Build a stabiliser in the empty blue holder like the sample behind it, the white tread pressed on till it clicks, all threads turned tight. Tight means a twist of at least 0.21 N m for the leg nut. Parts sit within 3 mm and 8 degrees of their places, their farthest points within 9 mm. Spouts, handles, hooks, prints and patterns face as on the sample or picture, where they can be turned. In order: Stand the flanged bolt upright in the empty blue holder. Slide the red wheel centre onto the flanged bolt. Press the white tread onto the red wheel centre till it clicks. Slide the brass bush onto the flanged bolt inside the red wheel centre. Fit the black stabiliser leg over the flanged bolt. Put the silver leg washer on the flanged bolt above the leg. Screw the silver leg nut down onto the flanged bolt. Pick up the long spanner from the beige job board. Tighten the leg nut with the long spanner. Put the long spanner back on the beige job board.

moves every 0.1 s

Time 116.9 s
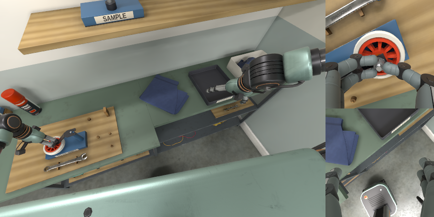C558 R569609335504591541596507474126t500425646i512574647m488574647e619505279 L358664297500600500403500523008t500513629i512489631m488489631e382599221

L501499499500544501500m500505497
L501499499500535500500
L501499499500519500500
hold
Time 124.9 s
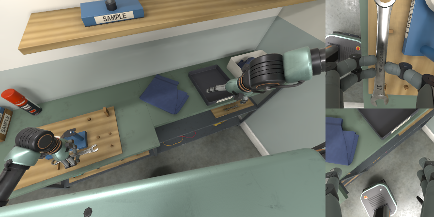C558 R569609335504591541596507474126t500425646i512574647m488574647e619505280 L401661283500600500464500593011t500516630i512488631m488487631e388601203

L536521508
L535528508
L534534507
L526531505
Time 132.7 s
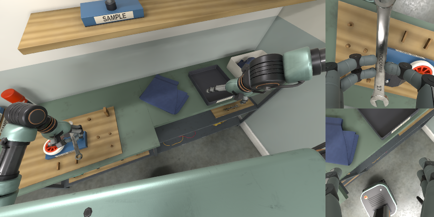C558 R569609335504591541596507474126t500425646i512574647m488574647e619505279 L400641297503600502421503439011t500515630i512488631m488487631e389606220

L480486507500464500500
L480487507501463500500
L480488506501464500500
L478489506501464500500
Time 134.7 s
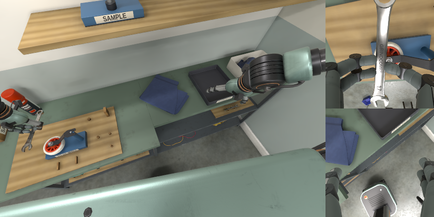C558 R569609335504591541596507474126t500425646i512574647m488574647e620505279 L351640306493600499599507515011t500515630i512488631m488487631e378594232

L479512498500464501500
L480513498500464501500
L480513498500464501500
L480515497500464501500
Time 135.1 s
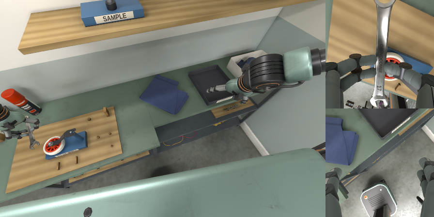C558 R569609335504591541596507474126t500425646i512574647m488574647e620505279 L341647305494600494572508569011t500515630i512488631m488487631e380594238

L479517496500465501500
L479522496500470501500
L479524495500476501500
L487516495500486501500
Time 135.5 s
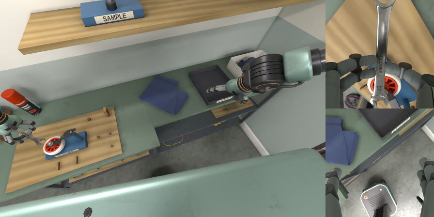C558 R569609335504591541596507474126t500425646i512574647m488574647e620505279 L333655304497600492538509592011t500515630i512488631m488487631e382594245

hold
L500498499
L501497499500500500500
hold
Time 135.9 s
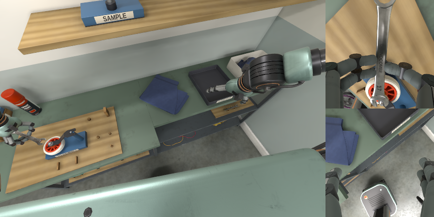C558 R569609335504591541596507474126t500425646i512574647m488574647e620505279 L330658303497600491530509595011t500515630i512488631m488487631e382593246

hold
L501506498
L502511497
L502508497500499500500
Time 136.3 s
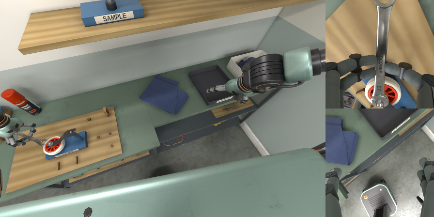C558 R569609335504591541596507474126t500425646i512574647m488574647e620505279 L330661303497600491530509595011t500515630i512488631m488487631e383594247

hold
L501499499
hold
hold
L503500499500501500500
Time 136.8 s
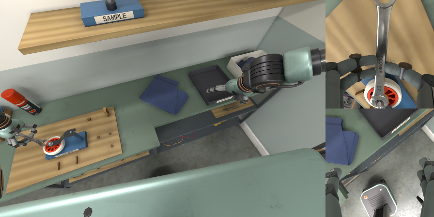C558 R569609335504591541596507474126t500425646i512574647m488574647e620505279 L330662303497600491529509595011t500515630i512488631m488487631e383594247

L506502499501501500500
L507502499501501500500
L506500498
L507498499
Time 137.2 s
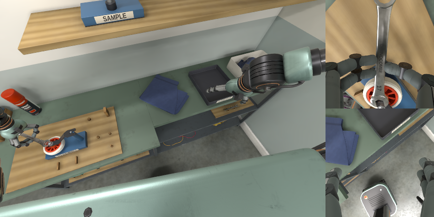C558 R569609335504591541596507474126t500425646i512574647m488574647e620505279 L333663303497600492531509595011t500515630i512488631m488487631e383596245

L508498498
L509498499
L509498499
hold
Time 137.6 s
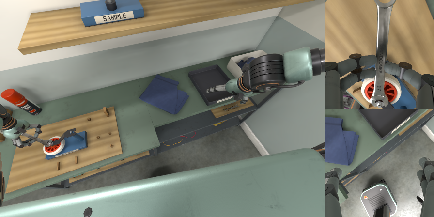C558 R569609335504591541596507474126t500425646i512574647m488574647e620505279 L336663303497600492531509595011t500515630i512488631m488487631e383597242

L502499499
hold
hold
L503498505500508500500
L505498511500516500500
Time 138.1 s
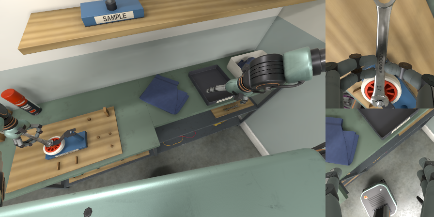C558 R569609335504591541596507474126t500425646i512574647m488574647e620505279 L336663303497600492532509594011t500515630i512488631m488488631e384597243

L509498515500523500500
L511498517500527500500
L511498515500524500500
L509498509500517500500
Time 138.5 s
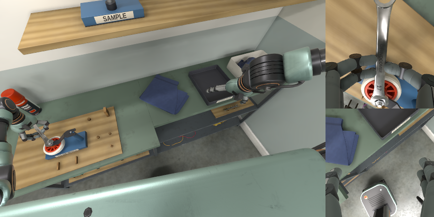C558 R569609335504591541596507474126t500425646i512574647m488574647e620505279 L340663310495600493562509578011t500515630i512488631m488488631e387599248

L505498504501509500500
hold
hold
L503498501500503500500
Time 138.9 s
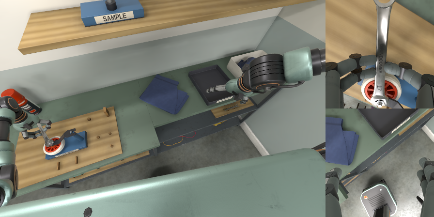C558 R569609335504591541596507474126t500425646i512574647m488574647e620505279 L341663312494600494571508570011t500515630i512488631m488488631e388599248

L505498503500508500500
L508498505500512500500
L509498506500514500500
L511499506500515500500
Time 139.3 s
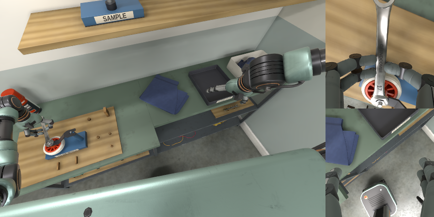C558 R569609335504591541596507474126t500425646i512574647m488574647e620505279 L344663314493600495581508558011t500515630i512488631m488488631e389600248

L511498506500515500500
L509498504500512500500
L506499502500508500500
L504499500500504500500
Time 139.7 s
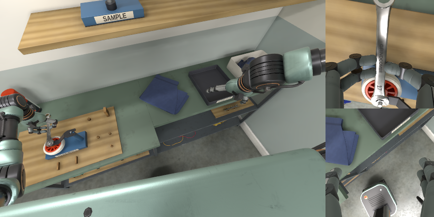C558 R569609335504591541596507474126t500425646i512574647m488574647e620505279 L347663316492600496589509544011t500515630i512488631m488488631e390602249

hold
L501498499
hold
L501498499500501500500
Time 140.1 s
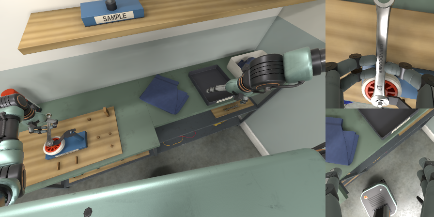C558 R569609335504591541596507474126t500425646i512574647m488574647e620505279 L347663316492600496590509542011t500515630i512488631m488488631e390602249

L504498500500504500500
L507498502500508500500
L509499503500511500500
L511498503500514500500
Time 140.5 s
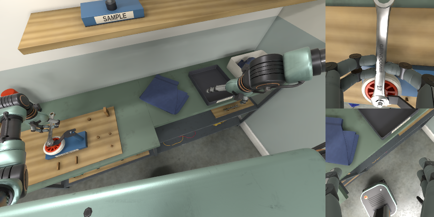C558 R569609335504591541596507474126t500425646i512574647m488574647e620505279 L350663318492600497595508530011t500515630i512488631m488488631e391603248

L512498502500515500500
L512498502500515500500
L510499501500512500500
L508498500500508500500
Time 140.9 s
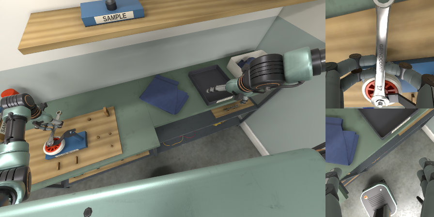C558 R569609335504591541596507474126t500425646i512574647m488574647e620505279 L354663319491600499599509511011t500515630i512488631m488488631e393604247

L504498499500504500500
hold
hold
L504498499500504500500
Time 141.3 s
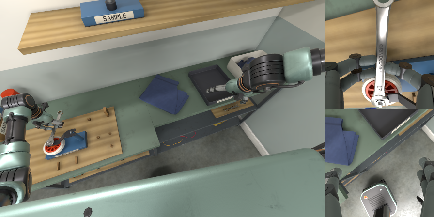C558 R569609335504591541596507474126t500425646i512574647m488574647e620505279 L355663319491600499599509509011t500515630i512487631m488488631e393605247

L507498500500508500500
L510498499500510500500
L511498499500513500500
L511499498500514500500
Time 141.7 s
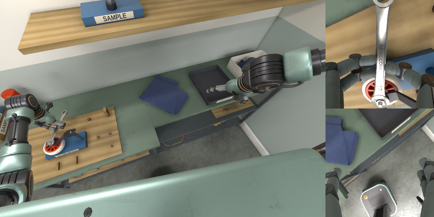C558 R569609335504591541596507474126t500425646i512574647m488574647e620505279 L358663319491600501599509492011t500515630i512487631m488488631e394606245

L512498498500514500500
L510498498500511500500
L507498498500507500500
L504498498500504500500
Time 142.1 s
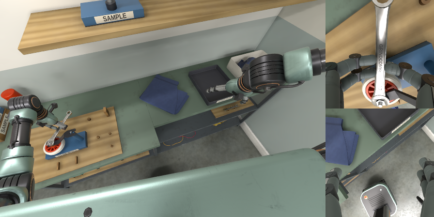C558 R569609335504591541596507474126t500425646i512574647m488574647e620505279 L361663319491600502597509478011t500515630i512487631m488488631e395608243

hold
hold
hold
L500498499500498500500
L499498499500497500500
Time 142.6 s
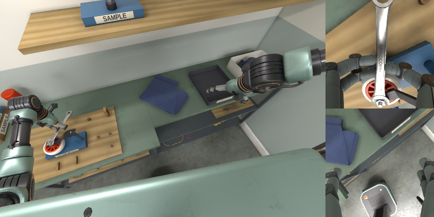C558 R569609335504591541596507474126t500425646i512574647m488574647e620505279 L361663319491600502597509478011t500515630i512487631m488488631e395608243

L498498499500497500500
L498498499500497500500
L497498499500496500500
L497499499500496500500
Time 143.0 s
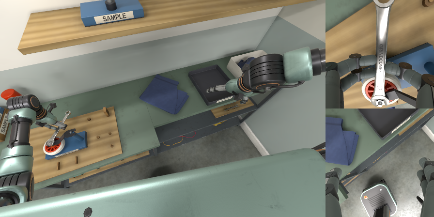C558 R569609335504591541596507474126t500425646i512574647m488574647e620505279 L360663319492600501598509483011t500515630i512488631m488488631e394607244

L497499499500496500500
L498498499500497500500
hold
hold
hold
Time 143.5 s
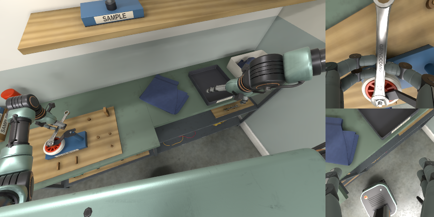C558 R569609335504591541596507474126t500425646i512574647m488574647e620505279 L359663319492600501599508487011t500515630i512488631m488488631e394607244

L499499501
L499499502
L500498502
hold
